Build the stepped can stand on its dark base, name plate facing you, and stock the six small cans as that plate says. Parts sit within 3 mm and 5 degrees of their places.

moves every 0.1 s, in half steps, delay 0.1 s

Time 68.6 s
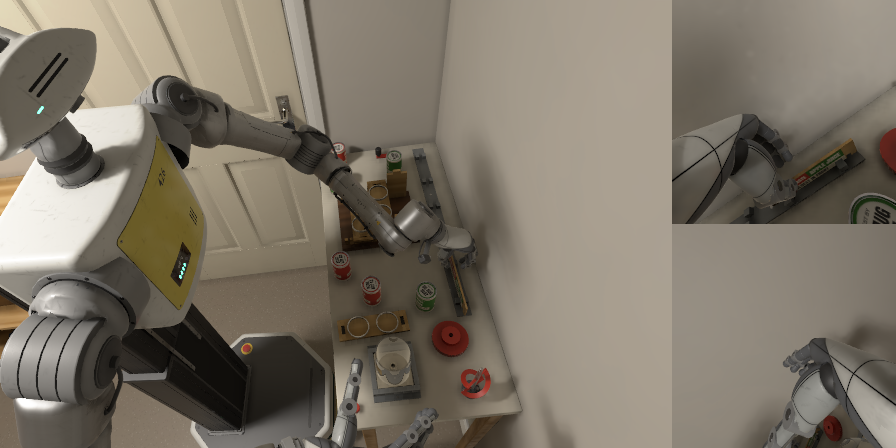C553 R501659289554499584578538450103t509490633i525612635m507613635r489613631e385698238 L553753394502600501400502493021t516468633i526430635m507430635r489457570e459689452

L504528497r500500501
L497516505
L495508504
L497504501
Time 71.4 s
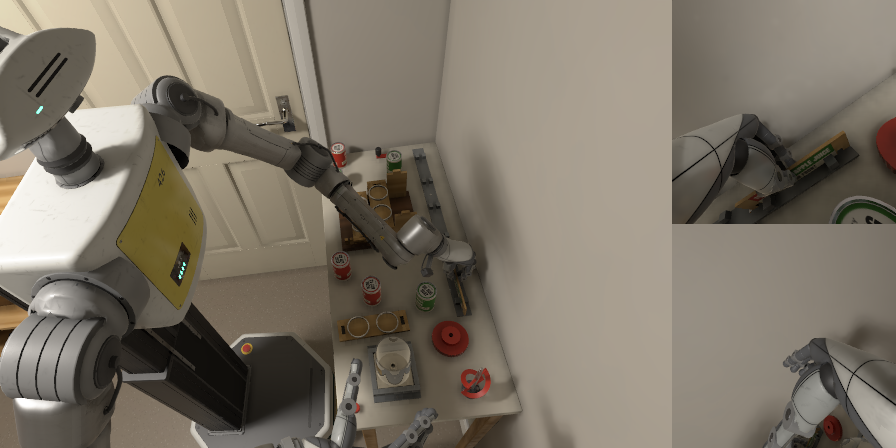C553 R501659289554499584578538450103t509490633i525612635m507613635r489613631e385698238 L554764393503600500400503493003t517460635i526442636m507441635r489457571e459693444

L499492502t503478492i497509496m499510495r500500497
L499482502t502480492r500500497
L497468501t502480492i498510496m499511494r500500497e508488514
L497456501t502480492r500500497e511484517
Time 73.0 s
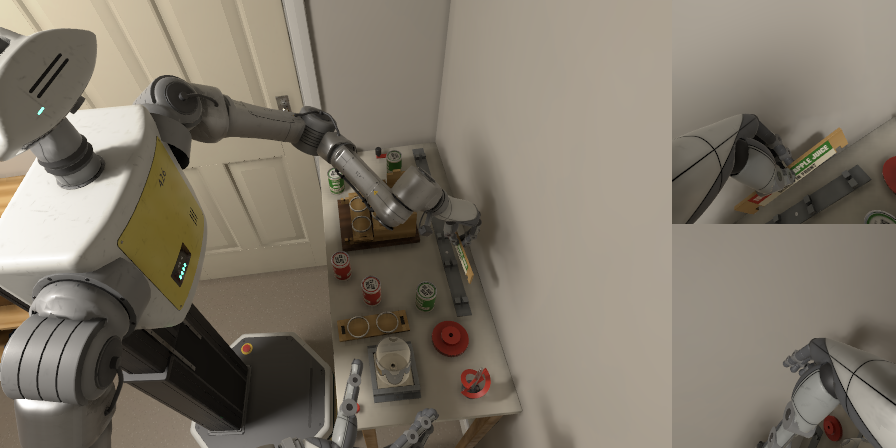C553 R501659289554499584578538450103t509490633i525612635m507613635r489613631e385698238 L550722396503600500400503493000t517457634i526441635m507442635r489454560e462680461

L408512571500500500500t501480492e421502573
L408522571t501480492e414500569
L409528569t501481492e411496565
L410532567t500481492e409490562
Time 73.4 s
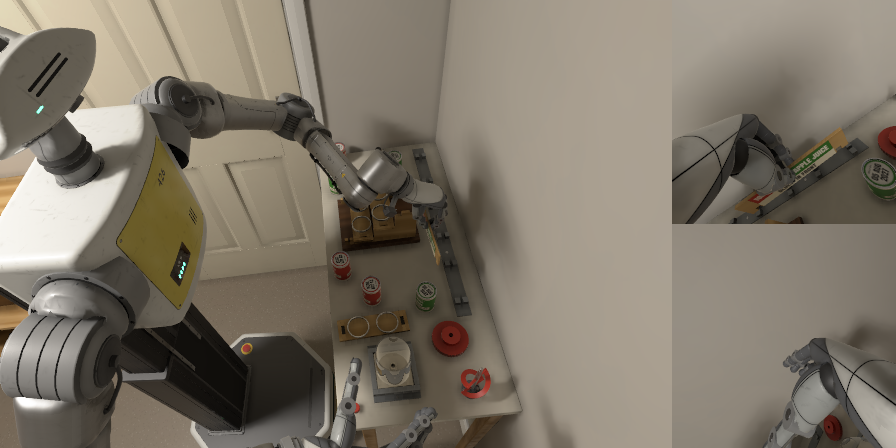C553 R501659290554499584578538450103t509490633i525612635m507613635r489613631e385698237 L532723410504600500400504493000t517457634i526441635m507442635r489454560e446680476

L413534566500500500500t500481493e407486556
L413536566t500481493e406482551
L411538565t500481493e403478547
L414536564t500481493e406472542
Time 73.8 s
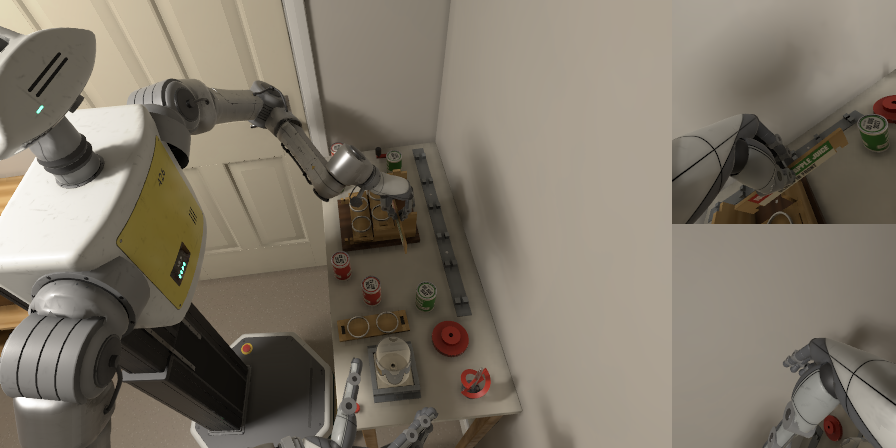C553 R501659290554499584578538450103t509490633i525612635m507613635r489613631e385698237 L512731426505600500400505493000t517458634i526441635m507442635r489454560e421676491

L414536564501500498500t500481493e406466537
L414538564t500481493
L414540564t500481493
L416542561t500481493
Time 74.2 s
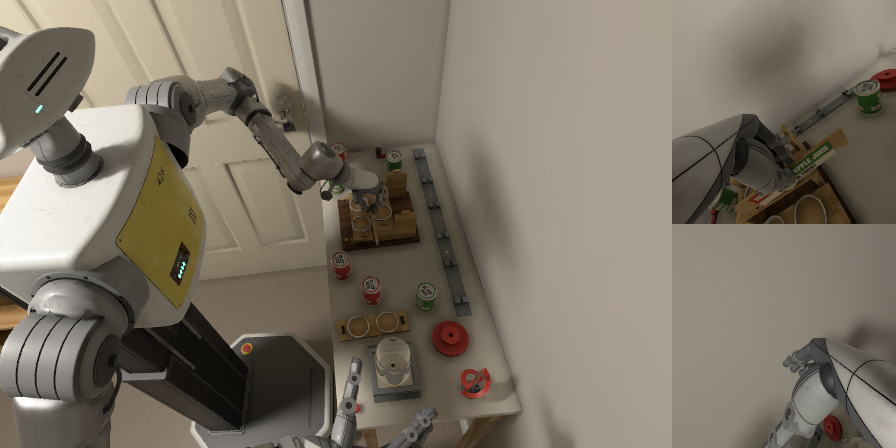C553 R501659290554499584578538450103t509490633i525612635m507613635r489613631e385698238 L496738438506600500400506493000t517458634i526441635m507442635r489454560e405670497

L422546558t500481493
L434550548t500481493
L459548528t500481493
L484542509t500481493m498511495
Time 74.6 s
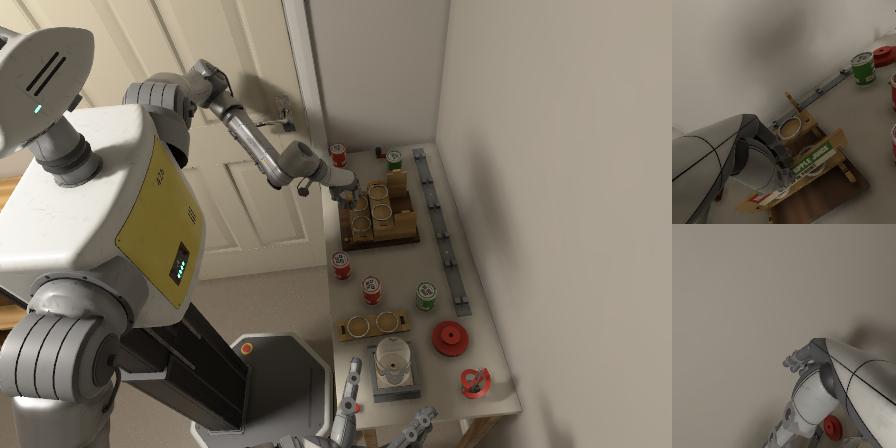C553 R501659290554499584578538450103t509490633i525612635m507613635r489613631e385698237 L480747450505600500400505493000t517458634i526441635m507442635r489454560e388665499

L497528501t500481493e500516491
L501514498t500481492
Lt500480492
Lt500480492
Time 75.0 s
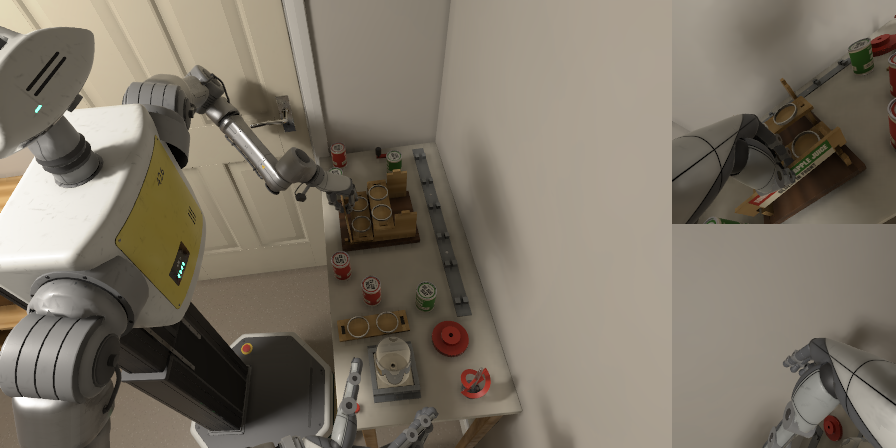C553 R501659290554499584578538450103t509490633i525612635m507613635r489613631e385698238 L478754452505600500400505493000t517458634i526441635m506443635r489454560e386668497

Lt500480492
Lt500480492
Lt500481492
Lt499481492
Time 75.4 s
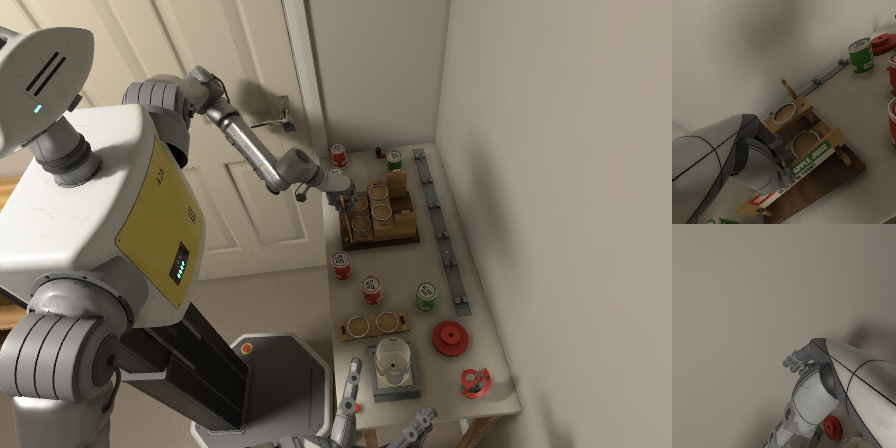C553 R501659290554499584578538450103t509490633i525612635m507613635r489613631e385698238 L478754451505600500400505493000t517458634i526441635m505443635r489454560e386668497

Lt499481492
L499498497t499480493
Lt499480493
Lt499480493
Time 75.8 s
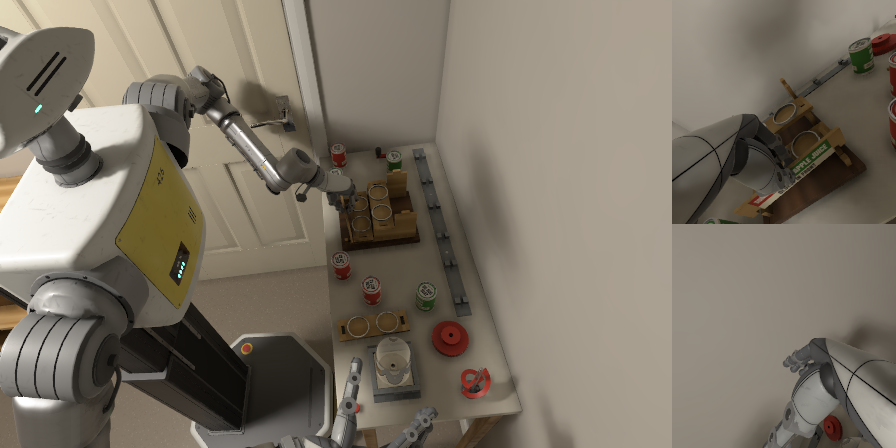C553 R501659290554499584578538450103t509490633i525612635m507613635r489613631e385698238 L478754451505600500400505493000t517458634i526441635m505443635r489454560e386668497

Lt499480492
Lt499480492
Lt504481493r500502501
hold
hold
Lr500502501
hold
Lr500502501
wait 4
L498498499501510503500
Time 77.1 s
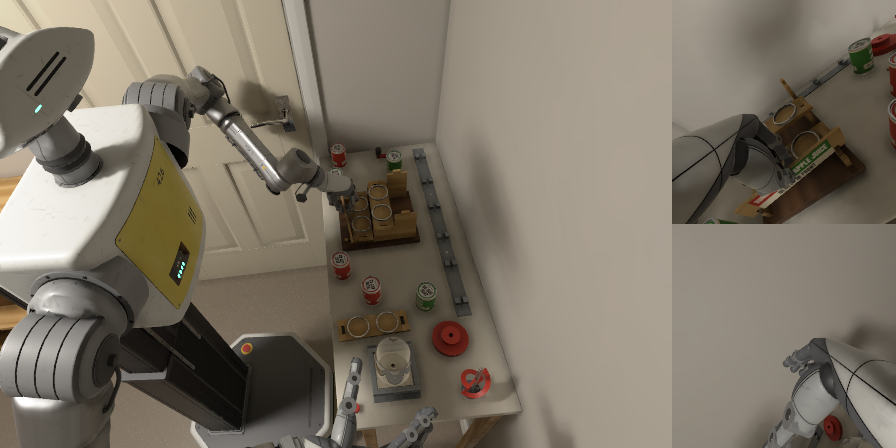C553 R501659290554499584578538450103t509490633i525612635m507613635r489613631e385698238 L479754451505600500400505493000t517458634i526441635m505443635r489458562e386668497

L500500500503518504500
L499504502503514504500
L497508501
L498508499500502500500
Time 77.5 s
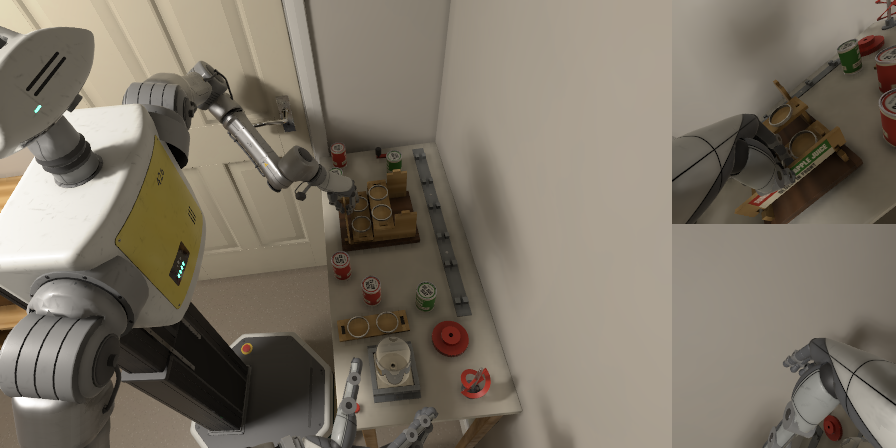C553 R501659290554499584578538450103t509490633i525612635m507613635r489613631e385698238 L479755451503600501400503501000t517458634i526441635m505443635r489458562e389666499

L498510499
L498510499
L498510499
L498510499
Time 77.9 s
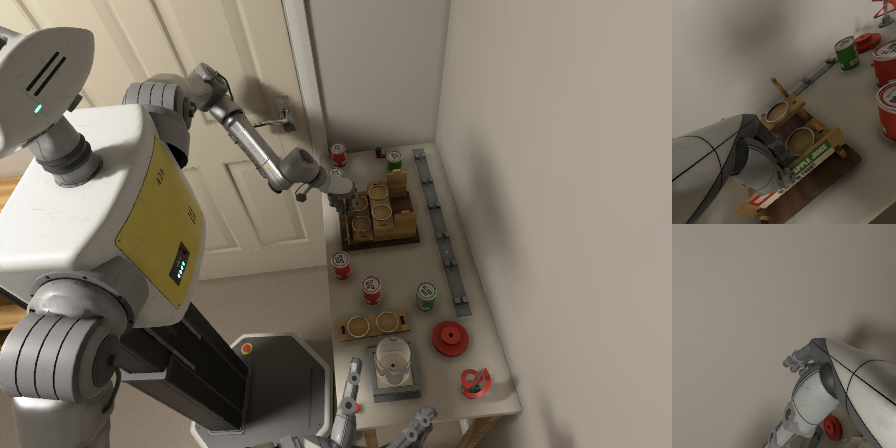C553 R501659290554499584578538450103t509490633i525612635m507613635r489613631e385698238 L479757451503600501400503502000t517458634i526441635m505443635r489458562e389667498

L498508499
L498506499
L498506499
L498506499
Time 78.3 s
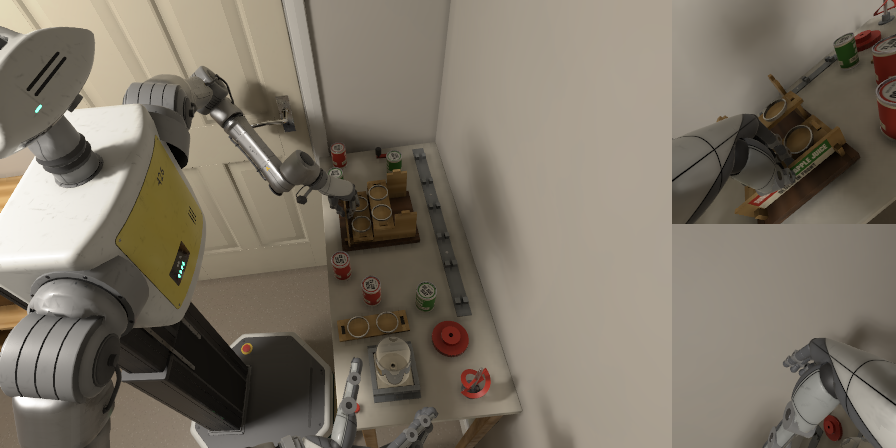C553 R501659290554499584578538450103t509490633i525612635m507613635r489613631e385698238 L479759451503600501400503502000t517458634i526441635m505443635r489458562e388669497

L498504499
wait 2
Lt502490497i499505498m500505497
Lt500501500i500501500m500501500
L497498501i500499500m500499500
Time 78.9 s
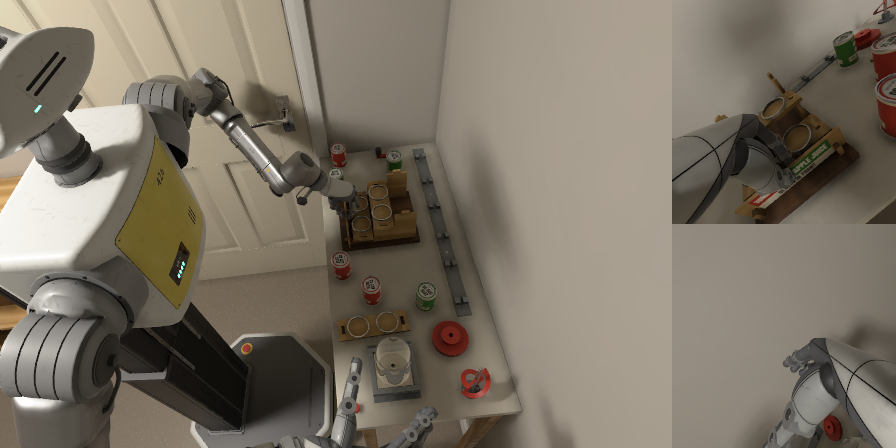C553 R501659290554499584578538450103t509490633i525612635m507613635r489613631e385698238 L479760451503600501400503502000t517458635i526441635m505443635r489458562e388670496

hold
L498498499t500500499i500499500m500499500
L498496499i500499500m500499500
Lt499504500i500495500m500494500
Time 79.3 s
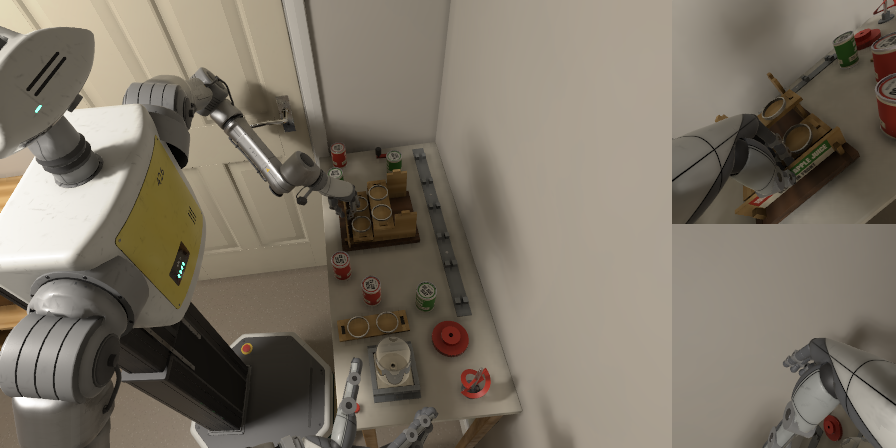C553 R501659290554499584578538450103t509490633i525612635m507613635r489613631e385698238 L479760451503600501400503502004t517460634i526439636m505441636r489458562e388670497

L498496499t499508500i500492500m500491500r500500504
L498490499t498510500i500489500m501489500r500500505
L498482499t498510500i500489500m501489500r500500505
L498472499t498510500i500489500m501489500r500499505
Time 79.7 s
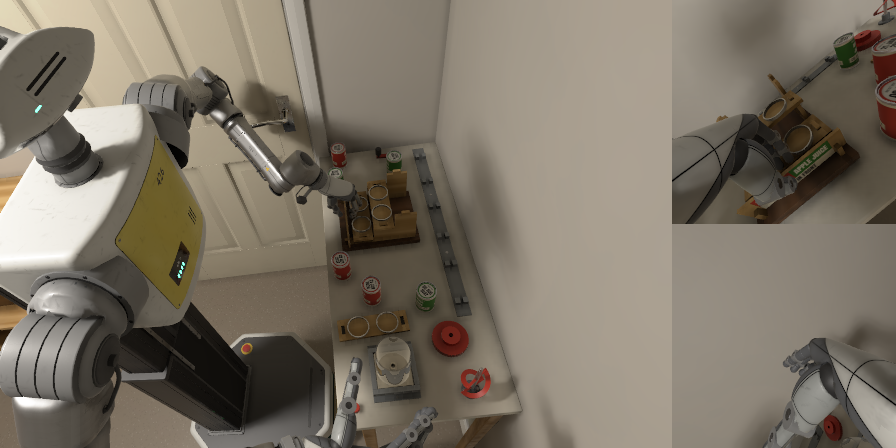C553 R501659290554499584578538450103t509490633i525612635m507613635r489613631e385698238 L478758451503600501400503502025t515470634i526428635m506429636r489458567e388668497

L500464496500502500500t498511500i500489500m500489500
L505456475500512500500t498511500i500489500m500489500r500499503
L514454450500524500500t498511500i500489500m500489500e547470519
L519462433500532500500t498511500i500489500m500489500
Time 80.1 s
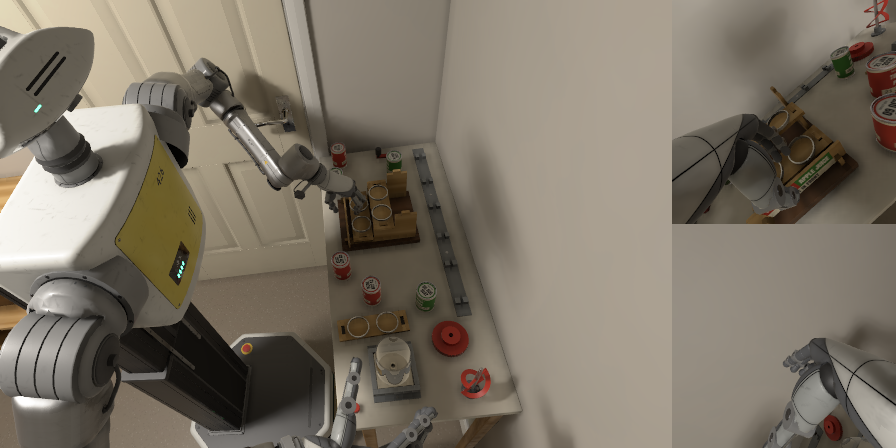C553 R501659290554499584578538450103t509490633i525612635m507613635r489613631e385698238 L479751448503600501400503508049t513482634i526416636m506416636r489457571e390664500

L520472427500534500500t498511500i500489500m500489500
L519482424499536502500t498510500i500491500m500490500
L519484424499536502500
L519486424498536499500
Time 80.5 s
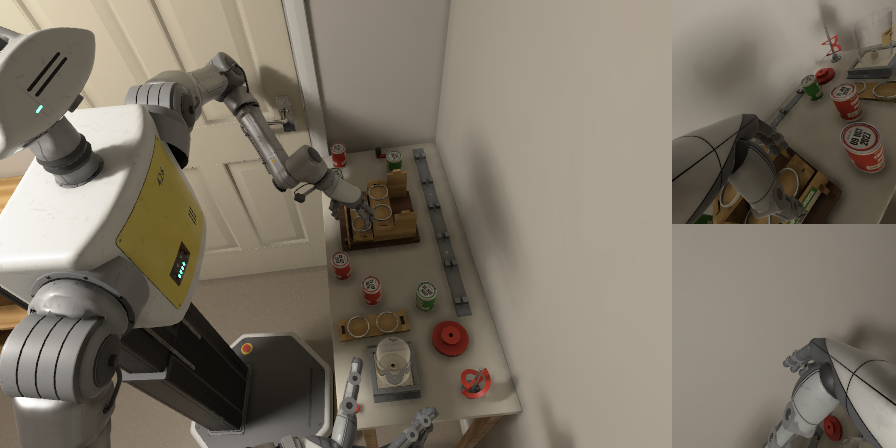C553 R501659290554499584578538450103t509490633i525612635m507613635r489613631e385698238 L485746430503600500407503536077t511496634i526402636m507402636r489457571e406663501

L520488422498538499500
L520488422499538502500
L521490425499536502500
L521490425499536502500e584496480
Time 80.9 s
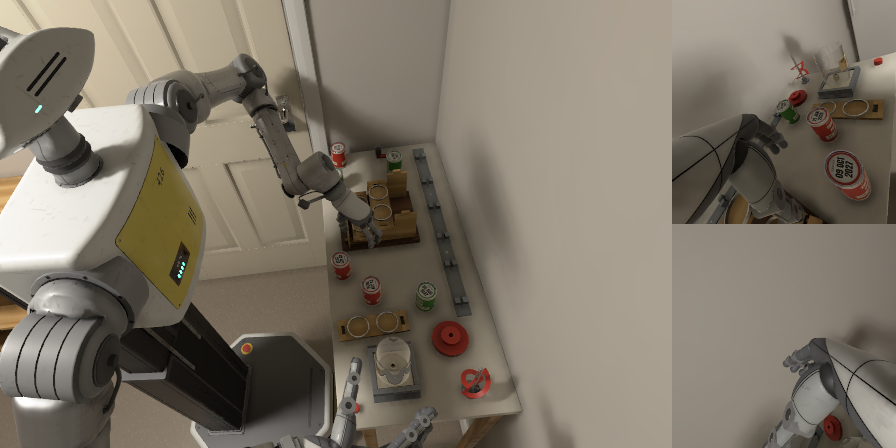C553 R501659290554499584578538450103t509490633i525612635m507613635r489613631e385698238 L489744416503600499418502557079t511497634i526401636m507401636r489457571e417664499

L519492424498536499500e589494476
L519492424498536499500e589492471
L519492424499536502500e589494467
L521492425499536502500e592488462
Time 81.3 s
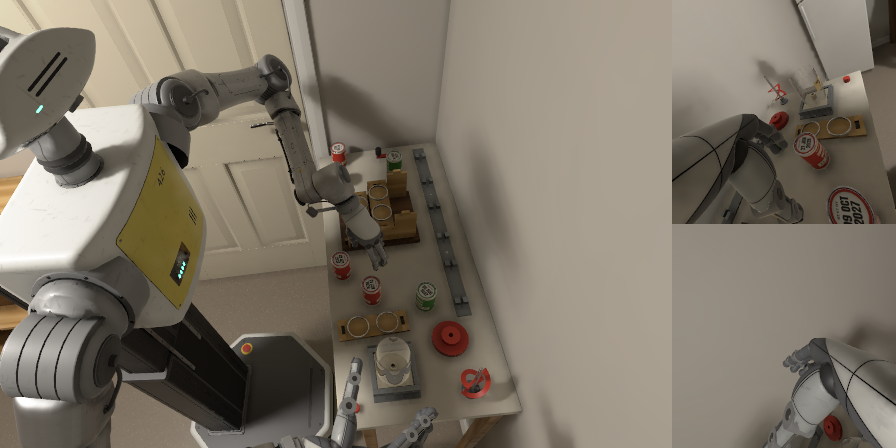C553 R501659290554499584578538450103t509490633i525612635m507613635r489613631e385698238 L494742398502600498438503579079t511497634i526401636m507401636r489457571e439663492

L521494425500536500500
L522494423500536500500
L521494425499536502500
L521496425499536502500
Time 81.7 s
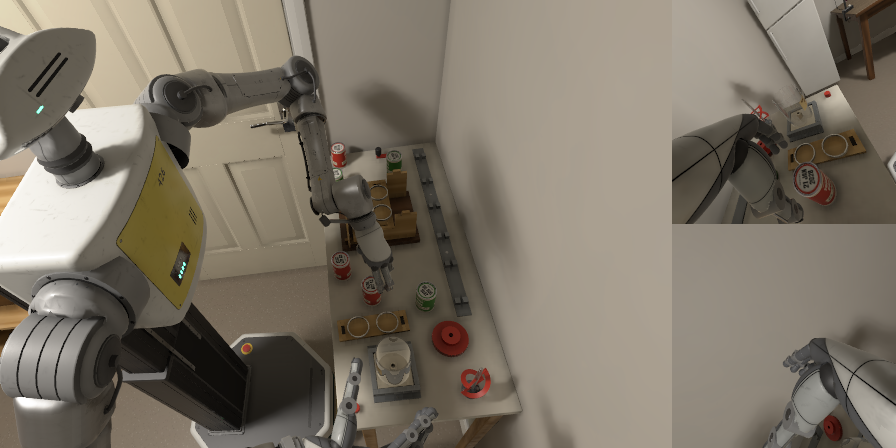C553 R501659290554499584578538450103t509490633i525612635m507613635r489613631e385698238 L498742384501600498458502591079t511497634i526401636m507401636r489457571e454661485

L520498427500536500500
L519504428500534500500
L517514436500530500500
L510534462500518500500
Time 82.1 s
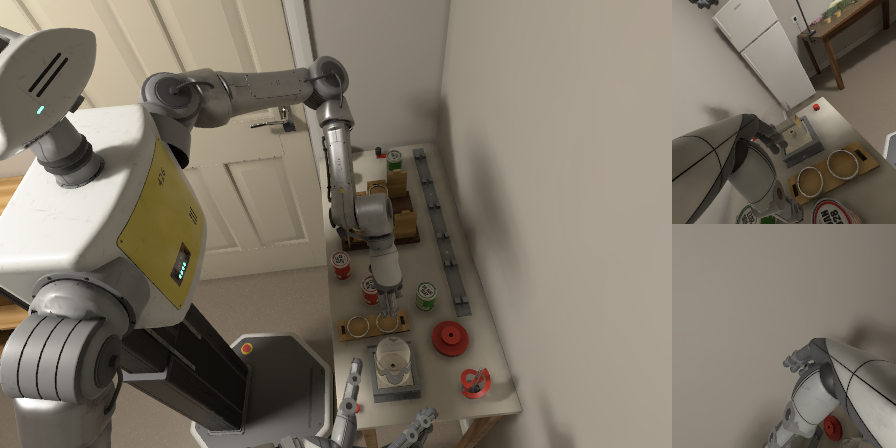C553 R501659290554499584578538450103t509490633i525612635m507613635r489613631e385698238 L503743368500600498483502599079t511497634i526401636m507401636r489457571e473654470

L501550487
L496558503
L495556504
L498552504498500499500
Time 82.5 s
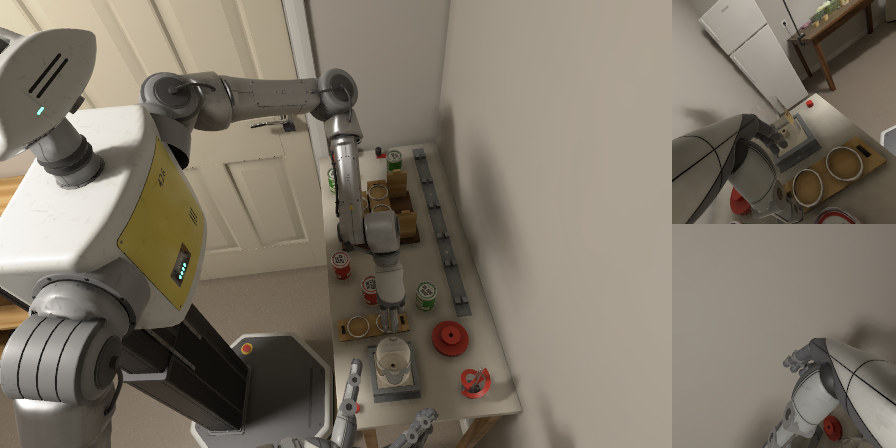C553 R501659290554499584578538450103t509490633i525612635m507613635r489613631e385698237 L503755365500600498488502599079t511497634i526401636m507401636r489457571e478659461

L497550501
L499542502
L497534501
L499520502
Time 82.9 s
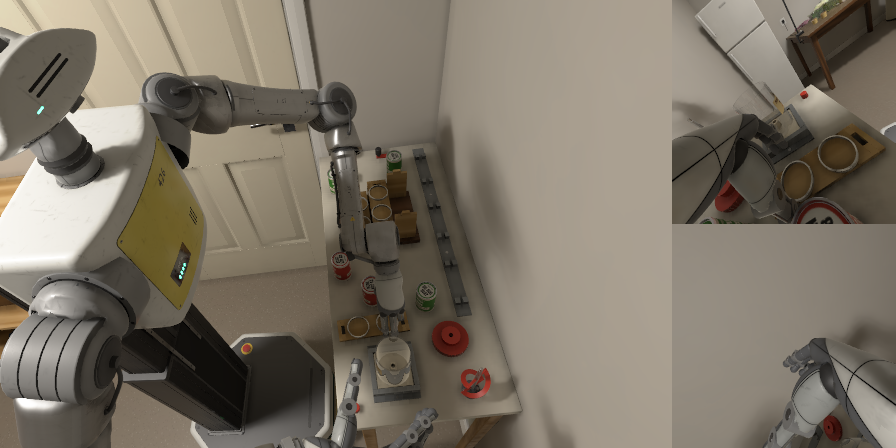C553 R501659289554499584578538450103t509490633i525612635m507613635r489613631e385698237 L503764365500600497488502599079t511497634i526401636m507401636r489457571e477664458

L497510501
hold
hold
hold
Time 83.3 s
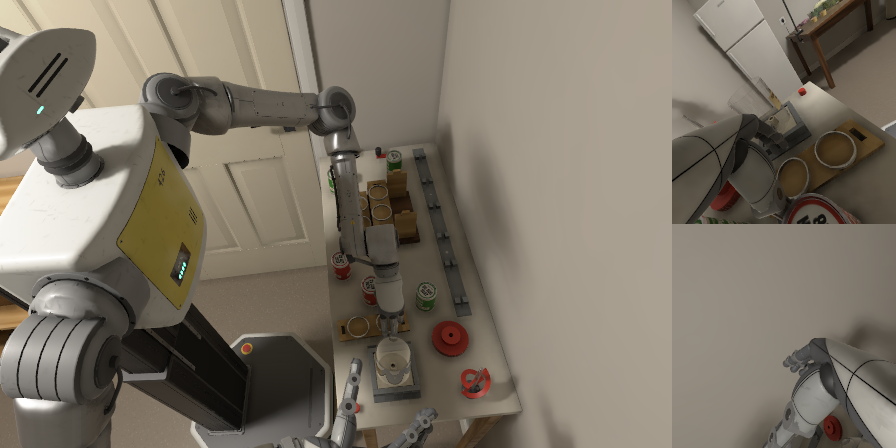C553 R501659289554499584578538450103t509490633i525612635m507613635r489613631e385698237 L503766365500600497488503599079t511497634i526401636m507401636r489457571e476665458

hold
hold
hold
L498498504
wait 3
L497508501i500503500m500503500
L497516501t500498500i500504500m500505500
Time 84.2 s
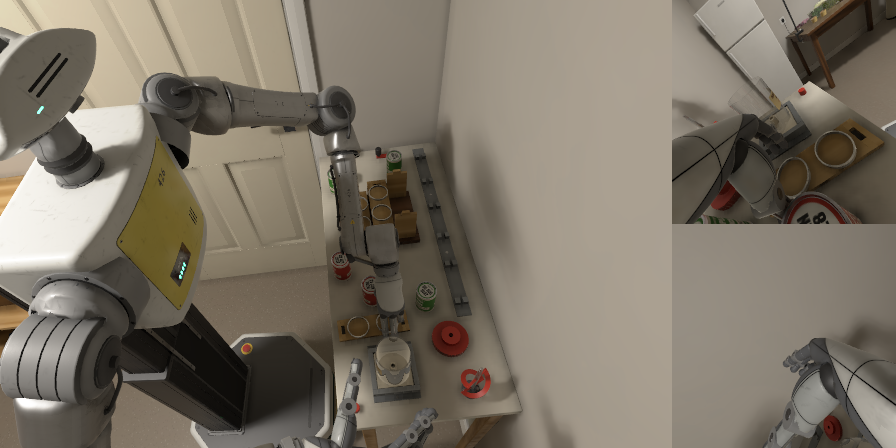C553 R501659289554499584578538450103t509490633i525612635m507613635r489613631e385698237 L503766365500600497488503599079t511497634i526401636m507401636r489457571e476666458

L497522501i500504500
L497520501i500504500m500505500
L499516502t500498500i500504500m500505500
L497510501i500504500m500505500
